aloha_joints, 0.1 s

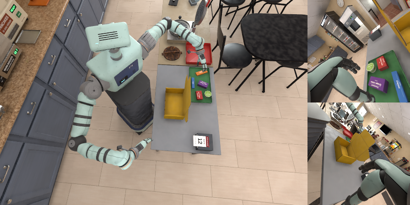R joints 47 66 -34 96 138 -82 -33, 474 -223 239, 2 18 -98, 9 98 18, 81, tips 13 -10 103, 18 89 104, 3 90 105. L joints -34 69 30 107 113 -49 -21, 351 518 182, 19 -6 -98, -93 30 -20, 66, tips 13 1 105, 18 -79 106, 3 -78 105. Torso joints 265. Base. Camera 600 -229 1171, -29 25 -93, 70 71 -3
[-0.585, 1.208, 0.529, 1.859, 1.965, -0.853, -0.359, 0.82, 0.013, 0.001, 0.105, 0.018, -0.079, 0.106, 0.003, -0.078, 0.105, 0.826, 1.155, -0.595, 1.683, 2.404, -1.429, -0.576, 1.00, 0.013, -0.010, 0.103, 0.018, 0.089, 0.104, 0.003, 0.090, 0.105, 0.265, 0.000, 0.000, 0.000]

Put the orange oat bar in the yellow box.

[-0.458, 1.204, 0.402, 1.653, 2.059, -0.964, -0.539, 0.71, 0.013, -0.010, 0.105, 0.018, -0.072, 0.105, 0.003, -0.075, 0.105, 0.826, 1.156, -0.595, 1.684, 2.405, -1.428, -0.576, 1.00, 0.013, -0.010, 0.103, 0.018, 0.089, 0.104, 0.003, 0.090, 0.105, 0.265, 0.000, 0.000, 0.000]
